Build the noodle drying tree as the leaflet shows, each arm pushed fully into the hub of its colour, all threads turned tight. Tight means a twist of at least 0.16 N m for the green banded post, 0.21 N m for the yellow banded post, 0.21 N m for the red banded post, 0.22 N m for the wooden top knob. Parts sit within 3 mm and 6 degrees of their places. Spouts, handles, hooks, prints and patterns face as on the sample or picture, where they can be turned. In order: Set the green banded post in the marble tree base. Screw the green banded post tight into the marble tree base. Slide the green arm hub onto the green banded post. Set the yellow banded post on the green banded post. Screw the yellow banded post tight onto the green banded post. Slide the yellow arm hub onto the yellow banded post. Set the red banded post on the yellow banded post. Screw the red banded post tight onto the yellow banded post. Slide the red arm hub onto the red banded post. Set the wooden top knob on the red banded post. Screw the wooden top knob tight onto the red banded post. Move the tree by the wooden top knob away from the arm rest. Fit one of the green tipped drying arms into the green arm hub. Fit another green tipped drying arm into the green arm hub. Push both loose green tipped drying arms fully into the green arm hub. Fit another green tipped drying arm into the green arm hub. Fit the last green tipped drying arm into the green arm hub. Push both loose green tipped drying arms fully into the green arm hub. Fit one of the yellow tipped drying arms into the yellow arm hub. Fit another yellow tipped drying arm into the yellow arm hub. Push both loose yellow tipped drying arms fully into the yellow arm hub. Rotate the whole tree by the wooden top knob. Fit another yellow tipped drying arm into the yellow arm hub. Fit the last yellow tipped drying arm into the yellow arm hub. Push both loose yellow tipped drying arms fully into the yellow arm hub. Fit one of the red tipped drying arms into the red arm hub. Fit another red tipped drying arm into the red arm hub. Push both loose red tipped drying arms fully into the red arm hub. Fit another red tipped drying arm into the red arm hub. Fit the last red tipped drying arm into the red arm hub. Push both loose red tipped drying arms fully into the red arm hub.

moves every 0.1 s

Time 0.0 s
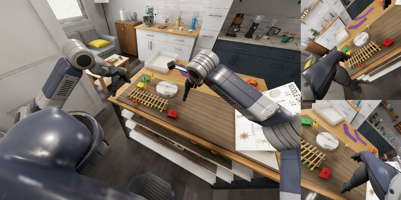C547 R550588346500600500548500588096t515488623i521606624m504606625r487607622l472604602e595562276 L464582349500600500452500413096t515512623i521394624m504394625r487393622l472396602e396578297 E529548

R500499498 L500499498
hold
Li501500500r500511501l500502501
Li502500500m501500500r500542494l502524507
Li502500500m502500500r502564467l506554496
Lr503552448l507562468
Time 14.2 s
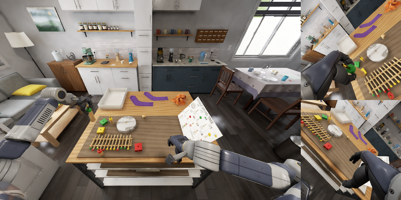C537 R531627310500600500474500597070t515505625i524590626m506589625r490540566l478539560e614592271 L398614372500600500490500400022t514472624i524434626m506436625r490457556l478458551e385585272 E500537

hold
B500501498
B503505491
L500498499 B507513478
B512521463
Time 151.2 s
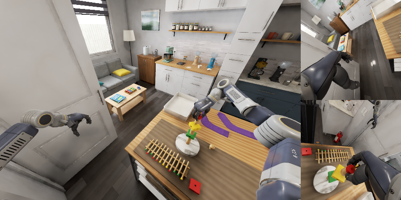C537 R579620361500600500402500478022t515527624i525565626m507564625r490542556l478542551e603567295 L401622343497600502480501402074t515498624i524409625m507409626r490460566l479461560e376582242 E500537

R499510499
R500509499
R500508498
R500505498
hold
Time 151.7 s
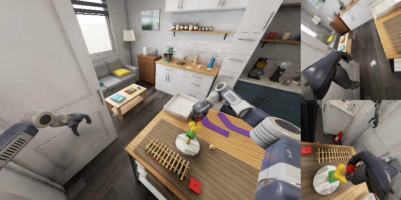C537 R578624361500600499403499478022t515527624i525564626m507564625r490542556l478542551e602570296 L401622343497600502480501402074t515498624i524409625m507409626r490460566l479461560e376582242 E500537

hold
hold
R501501499500513501500
R501501499500527500500e526504474
R502501498500541500500
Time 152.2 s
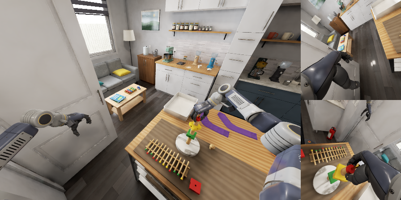C537 R579623361500600499400500505022t515527624i525564626m507564625r490542556l478542551e607570290 L401621343497600502480501402074t515498624i524409625m507409626r490460566l479461560e376582242 E500537

R502501498500550500500t504515496i497490497r500501500e535504455
R501501499501552501500
R501501499501550501500e523483463
R501501499501544500500
R500501499500538500500
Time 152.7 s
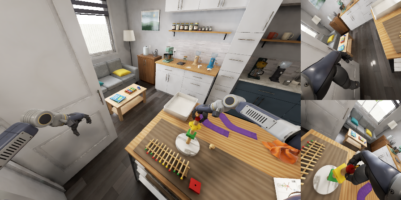C536 R579624362500600500441500581022t516527624i524565626m506564625r490543556l478542551e621564270 L401621343497600502480502402074t515498624i524409625m507409626r490460566l479461560e376582243 E500537

R500501499500534500500e502466494
R500501498501532500500
R500501498501531500500
R500501498500530501500e493480508
R500501498500530500500e496502509
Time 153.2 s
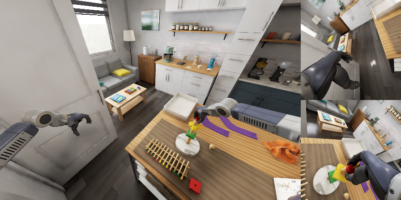C536 R579624361499600501496499600022t516527624i524565626m506564625r490543556l478542551e620548270 L401621343497600502480501402074t515498624i524409625m507409626r490460566l479461560e376582243 E500537

R500501499500535500500e498524512
R500501499500544500500e492530523
R500501499500550500500
R500501499501554499500t502515496e474508541
R500501499500551499500
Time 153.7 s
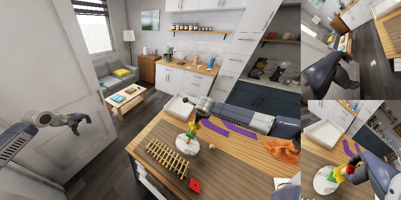C536 R579624361500600502574499567022t516527624i524564626m506564625r490543556l478542551e614557284 L401621343497600502480501402074t515498624i524409625m507409626r490460566l479461560e376582243 E500537

R500501499500541499500
R500501499500528499500e480503522
R501501499499513500500
R501501499499504500500
hold
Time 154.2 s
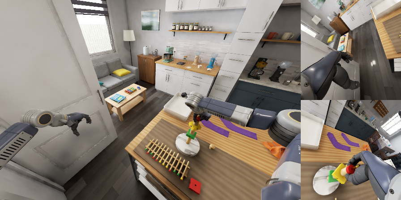C536 R579624361501600501592499539022t515527624i524564626m506564625r490543556l478542551e606558293 L401621343497600502480502402074t515498624i524409625m507409626r490460566l479461560e376582242 E500537

R501501499
R501501499500499500500t502509498i499495498m500498499
R501501499500498500500t500501500i500499500m500499500
R501501499500492500500t500499500i500501500m500501500
R501501499500480500500t500497500i500503500m500503500
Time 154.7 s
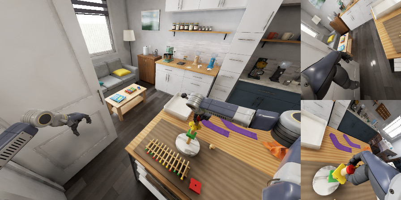C537 R579624361501600501588498548026t515525625i524566626m506565625r490543556l478542551e607558292 L401621343497600502480501402074t515498624i524409625m507409626r490460566l479461560e376582242 E500537

R501500499500467500500t500497500i500504500m500504500e520496477
R501499498500455500500t500494500i500507500m500507500r500499502l500499501
R501499497500450500500t500496500r500497503l501498503e526496462
R501498498500453500500t500498500r500498506l500498506
R501498499500458500500r500499505l500500504e514491473
